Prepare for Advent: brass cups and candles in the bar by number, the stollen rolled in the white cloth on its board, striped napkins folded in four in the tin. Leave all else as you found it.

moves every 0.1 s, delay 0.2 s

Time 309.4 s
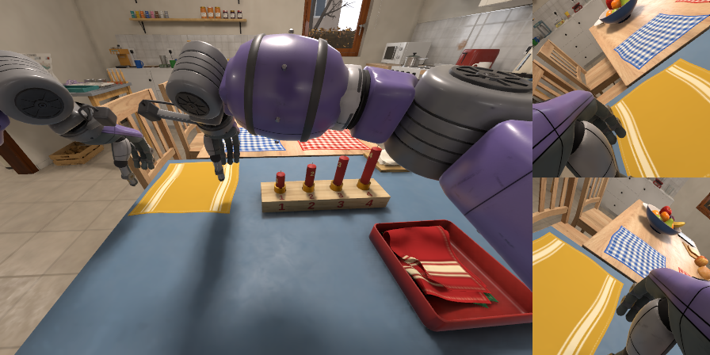C535 R473559345500600501498499600052t515513625i521580626m504580626r487581621e545518297 L425561343500600500503500400051t514486625i521420625m504420626r487419622e386525257

R492515526 L498513527e512500516
R493519523 L498518525e511502514
R494523518 L498521520e509507512
R496526514 L499525514e506512509
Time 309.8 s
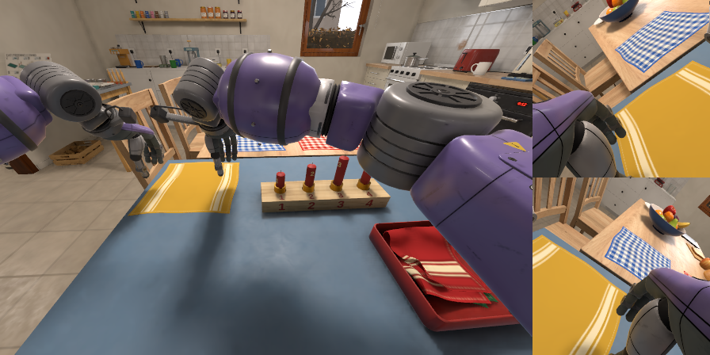C535 R470565356500600500498500600052t515513625i521580626m504580626r487581621e537522297 L424565355500600500502500400052t514486625i521420625m504420626r487419622e392525264

R497524509 L499523509e503510504
R499521505 L499521505e501507501
R499516501 L500516502e500507500
R500514500500500500500 L501513500e500505500
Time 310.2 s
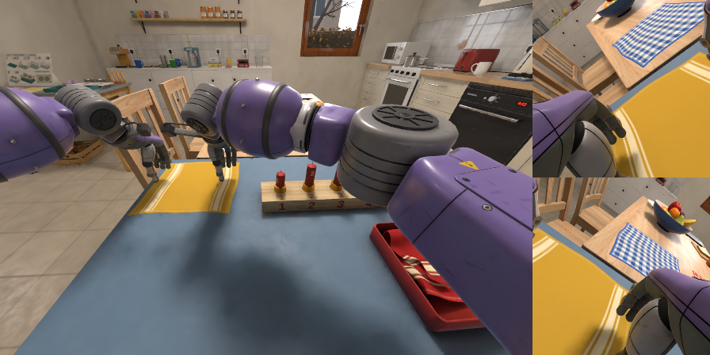C535 R468571366500600501498499600052t515513625i521580626m504580626r487581621e533525301 L424571365500600500502500400052t514486625i521420625m504420626r487419622e393526272

R500511500 L501510500
R500507500 L500507500
R500506500 L500507500
R500505500 L500505500
